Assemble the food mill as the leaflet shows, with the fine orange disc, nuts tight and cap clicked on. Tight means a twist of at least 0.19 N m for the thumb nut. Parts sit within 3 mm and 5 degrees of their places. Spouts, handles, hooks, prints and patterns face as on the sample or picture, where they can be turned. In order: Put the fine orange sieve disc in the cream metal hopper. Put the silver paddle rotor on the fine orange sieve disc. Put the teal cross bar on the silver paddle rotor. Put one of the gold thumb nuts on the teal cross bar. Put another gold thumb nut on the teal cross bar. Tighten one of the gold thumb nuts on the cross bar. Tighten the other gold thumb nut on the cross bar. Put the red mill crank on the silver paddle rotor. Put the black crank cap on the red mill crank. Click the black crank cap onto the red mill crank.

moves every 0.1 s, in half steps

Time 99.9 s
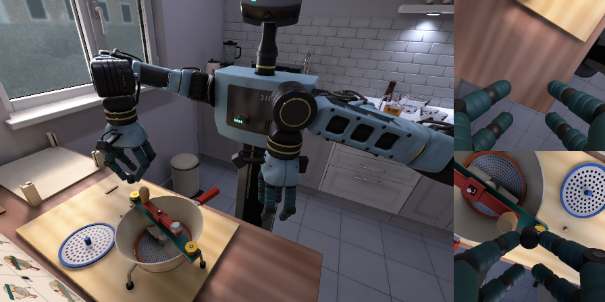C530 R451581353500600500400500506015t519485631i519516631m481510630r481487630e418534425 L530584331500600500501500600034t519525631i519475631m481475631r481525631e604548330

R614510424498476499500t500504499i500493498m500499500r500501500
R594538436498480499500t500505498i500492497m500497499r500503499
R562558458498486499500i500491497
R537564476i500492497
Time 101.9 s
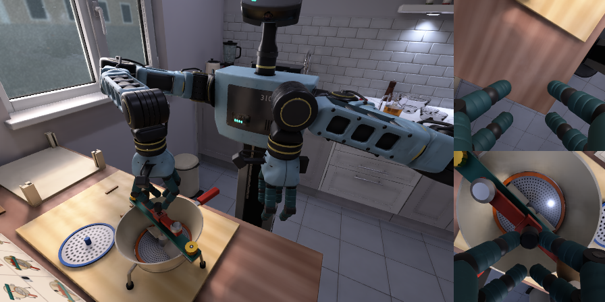C530 R467592343500600500400500494014t519485631i519516631m481508629r481490629e427537408 L530584331500600500501500600034t519525631i519475631m481475631r481525631e604548330

R502522505
R501516503
hold
hold
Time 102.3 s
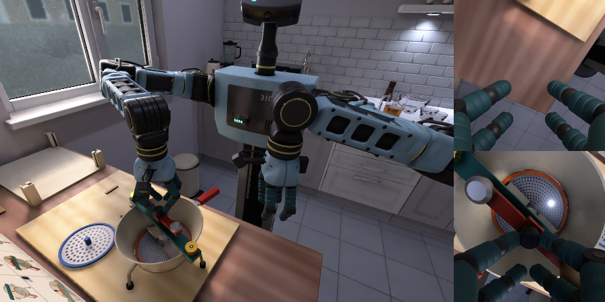C530 R467595343500600500400500494014t519485631i519516631m481508629r481490629e426538408 L530584331500600500501500600034t519525631i519475631m481475631r481525631e604548330

hold
R501500503t500504499i500494498
Rt500501500i500498500
R501492503t500499500i500501500m500501500r500499500
R501482503t500497500i500503500m500504500r500496500
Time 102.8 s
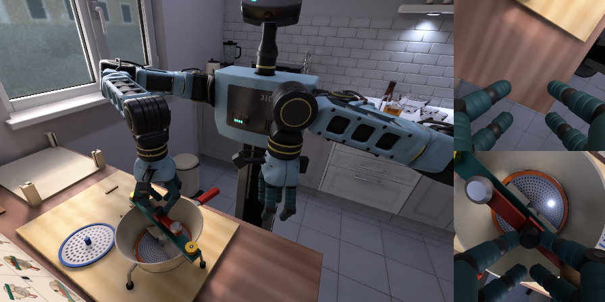C530 R467595343500600500400500494017t519484631i519517631m481508629r481489629e426538408 L530584331500600500501500600034t519525631i519475631m481475631r481525631e604548330

R499476502t500496499i500504499m500505500r500495500
R499474502t500501500i500499500m500502502r500500502
R501480503t500499500i500500501r500500502
R501486503i500501501
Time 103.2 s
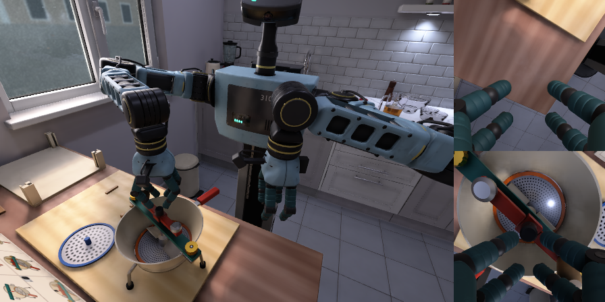C530 R467591343500600500400500494020t519482631i519518631m481511630r481487631e427537409 L530584331500600500501500600034t519525631i519475631m481475631r481525631e604548330

Rt499500500i500499500m500501501r500499501
Rt500514495i500479491m500483492r500518492
Rt500504500i500494499m500499500r500503500
Rt500502501i500497501m500498501r500502501
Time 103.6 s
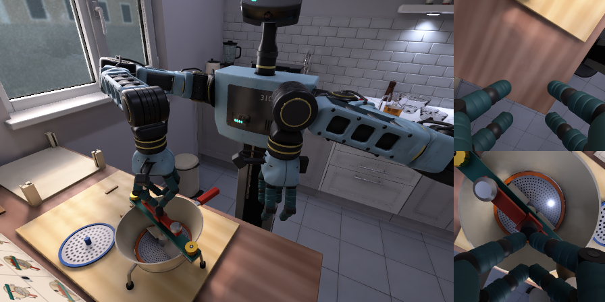C530 R467591343500600500400500494003t519489629i519508628m481507629r481492629e427537409 L530584331500600500501500600034t519525631i519475631m481475631r481525631e604548330

Rt500499502i500502503r500500502
R501500503t500503501i500499502m500498501r500503501
Rt500504501i500497501m500497501r500504501
R501502503t500504500i500496500r500504500
R501504503t500505500i500495500m500497500
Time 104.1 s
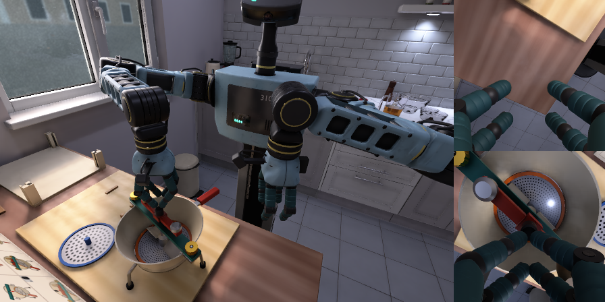C530 R467591343500600500400500494000t519491631i519508631m481507632r481493632e427537409 L530584331500600500501500600034t519525631i519475631m481475631r481525631e604548330

R501508503t500506497i500491496m500490495r500511495
R501510503t500516491i500476486m500474484r500526484
R501512503t500520488i500471480m500469479r500531479
R501514503t500512494i500481489m500478487r500522487
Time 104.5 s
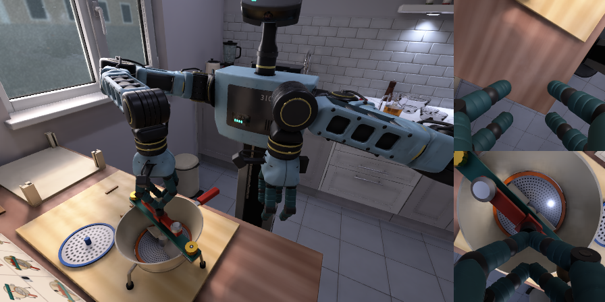C530 R467592343500600500400500494000t519495630i519505630m481505631r481495631e427537408 L530584331500600500501500600034t519525631i519475631m481475631r481525631e604548330

R501518503501500498500t500505498i500491495m500488494r500512494
R501520503t500506497i500489494m500486493r500514493
R499524502t500518489i500471481m500469478r500531478
R499526502t500528480i500459464m500457460r500543460
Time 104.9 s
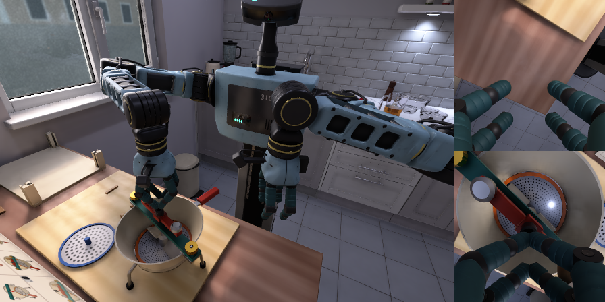C530 R467592343500600499400500494000t519495629i519505629m481505631r481495631e426538409 L530584332500600500501500600034t519525631i519475631m481475631r481525631e604548330

R500530500t500529479i500458462m500456458r500544458
Ri500459463
hold
R502528501
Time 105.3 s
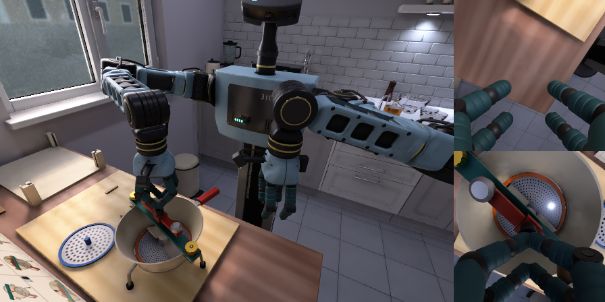C530 R467593343500600498400500495000t519496629i519505629m481504631r481495631e426538409 L530584332500600500501500600034t519525631i519475631m481475631r481525631e604548330

hold
hold
R502520501e505498494
R502510501e505496496
R500502500
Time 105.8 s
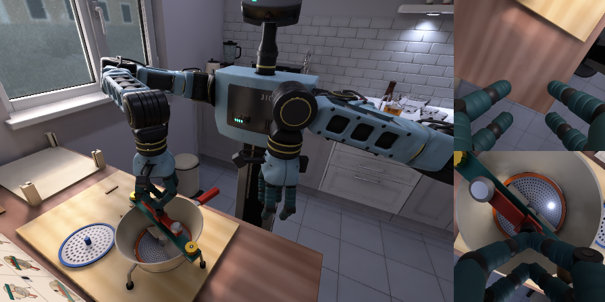C530 R467592343500600498400500494000t518496629i519505629m481504631r481495631e426537409 L530584332500600500501500600034t519525631i519475631m481475631r481525631e604548330

R500494500t500528480i500459464m500458459r500543459
R501492503t500519488i500469477m500467473r500533473
R501490503t500499498i500494495m500493493r500507493
R503490504t500485502i500514502m500515500r500486500
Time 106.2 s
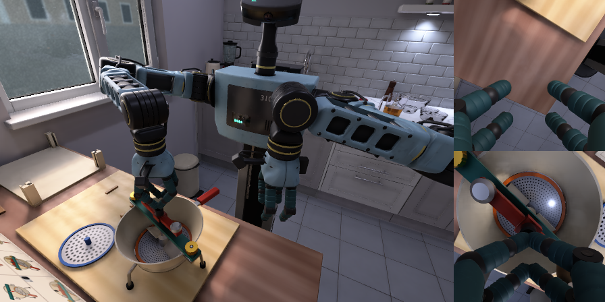C530 R466592343501600500400501494000t518493629i519505629m481505630r481494630e427537409 L530584331500600500501500600034t519525631i519475631m481475631r481525631e604548330

Rt500484502i500517502m500517500r500484500
Rm500515502r500486502
Rr500492501
R499508502
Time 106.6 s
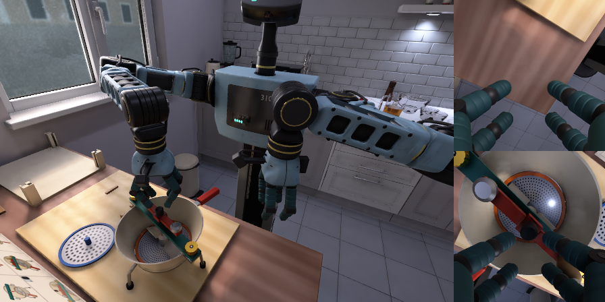C530 R467591343501600500400501494026t518479631i519521631m481521631r481480631e427536409 L530584331500600500501500600034t519525631i519475631m481475631r481525631e604548330

R501514503
R500520504
R501522503t500504500i500495500m500495500r500505500
R501518503
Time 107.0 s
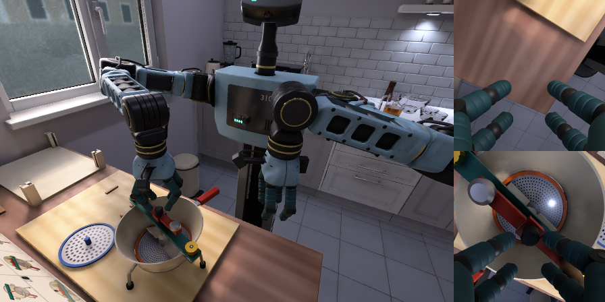C530 R467594343500600500400500494023t518481631i519519631m481519631r481481631e427537409 L530584331500600500501500600034t519525631i519475631m481475631r481525631e604548330

R499514502t500504500i500495500m500495500r500505500
Rt500504500i500495500m500496500r500504500
Rt500502500i500499500m500499500r500501500
Rt500505498i500490496m500490496r500510496
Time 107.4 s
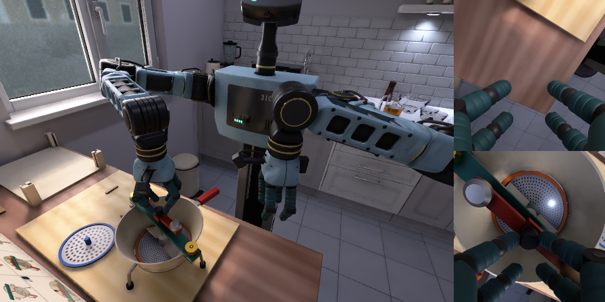C530 R467595343500600500400500494016t518484631i519516631m481514631r481485631e426538408 L530584331500600500501500600034t519525631i519475631m481475631r481525631e604548330

R501500503t500513494i500478489m500479489r500522489
R501498503t500520490i500468482m500470482r500530482
R501492503t500514494i500477489m500485492r500516492
R501490503t500507497i500487495m500495498r500505498
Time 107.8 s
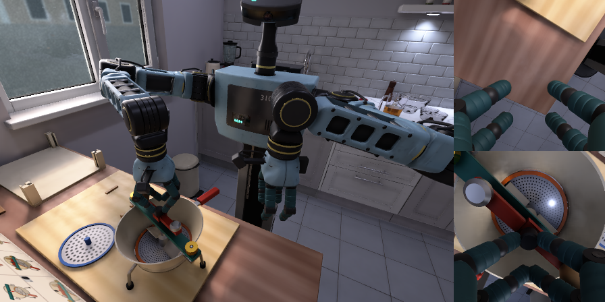C530 R466595343501600500400501494013t518485630i519514630m481505627r481494627e426538408 L530584331500600500501500600034t519525631i519475631m481475631r481525631e604548330

R501486503t500506498i500488496m500497499r500504499
Rr500504498
Ri500488495
hold
R501496503t500509497i500486494m500493497r500507497
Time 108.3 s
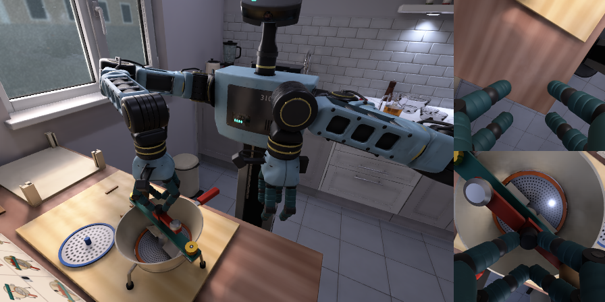C530 R466594343501600500400501494014t518484630i519514630m481506628r481494628e426537409 L530584331500600500501500600034t519525631i519475631m481475631r481525631e604548330

Rt500511495i500483492m500491495r500510495
Rt500513495i500481491m500488494r500512494
Rt500514494i500478489m500486492r500514492
R501500503t500516493i500475487m500483490r500517490
R501504503
R501510503t500511496i500483492m500489494r500511494
R501510503t500502499i500496499m500498499r500503499
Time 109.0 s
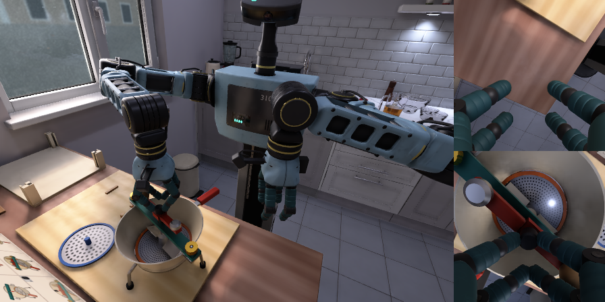C530 R466594343500600500400500494013t518485630i519514630m481505627r481494627e426538408 L530584331500600500501500600034t519525631i519475631m481475631r481525631e604548330

Rt500498500i500502500m500502500r500498500
R501500503t500496500i500504500m500504500r500496500
R501492503t500496500i500504500m500504500r500496500
R501474503r500497500
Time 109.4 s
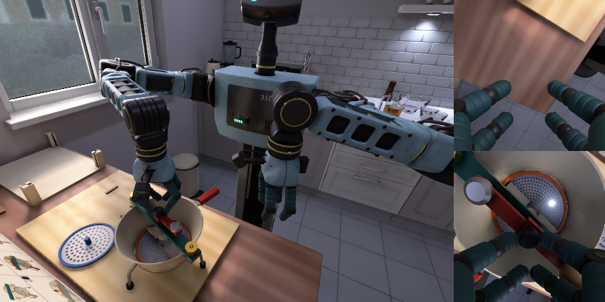C530 R467595343501600500400501494020t518481630i519518630m481509627r481491628e426538408 L530584331500600500501500600034t519525631i519475631m481475631r481525631e604548330

R499450506t500493500i500508500m500513502r500487502
R496422516t500488501i500514500m500520503r500480503
R490406533t500489501m500519503r500481503
R480406564m500514502r500487502
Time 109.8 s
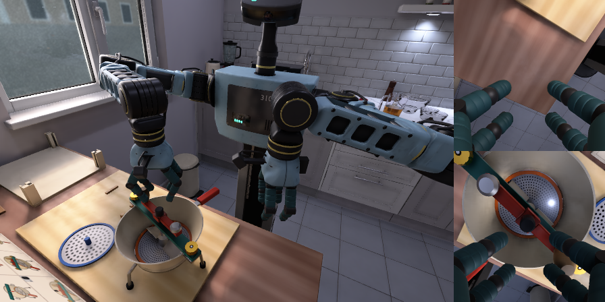C530 R466585344501600500400501494043t518470631i519529631m481525630r481474631e426534410 L530584331500600500501500600034t519525631i519475631m481475631r481525631e604548330

R469420594t500497500i500504500
R461444619r500496500e454484598
R458468625
R465494608
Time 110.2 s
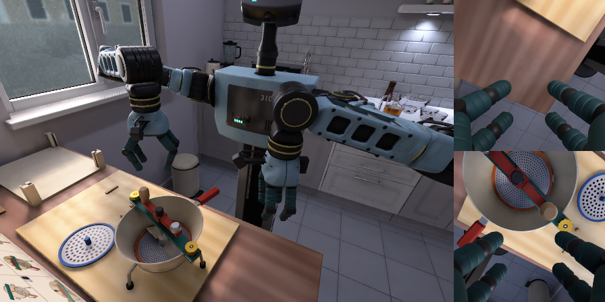C530 R461575360500600499400500494049t518467631i519532631m481532631r481468631e419531424 L530584331500600500501500600034t519525631i519475631m481475631r481525631e604548330

R475508579
R487512547
hold
hold
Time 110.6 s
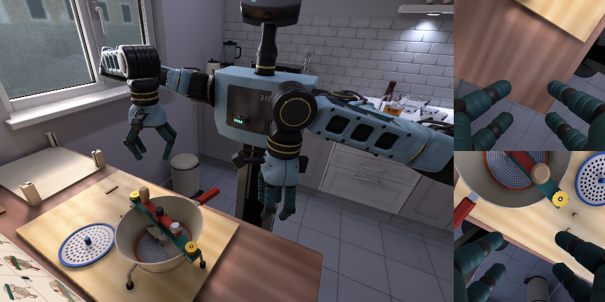C530 R458576369501600499400501494049t518467631i519533631m481532631r481467631e416533433 L530584331500600500501500600034t519525631i519475631m481475631r481525631e604548330

hold
hold
hold
hold
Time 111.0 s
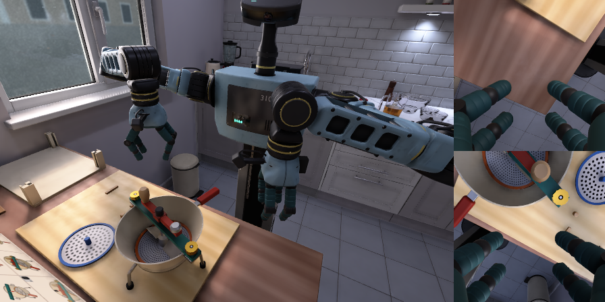C530 R458576370501600500400501494049t518467631i519533631m481532631r481467631e416533433 L530584331500600500501500600034t519525631i519475631m481475631r481525631e604548330

hold
hold
hold
hold
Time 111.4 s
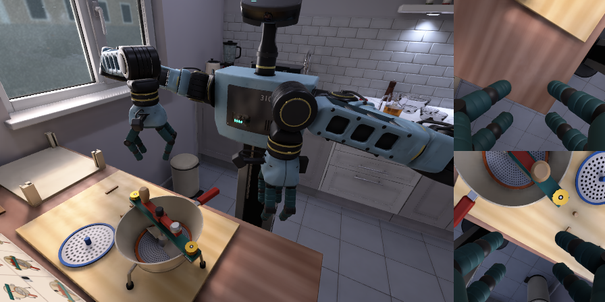C530 R458576370501600500400501494049t518467631i519533631m481532631r481467631e416533433 L530584331500600500501500600034t519525631i519475631m481475631r481525631e604548330

done
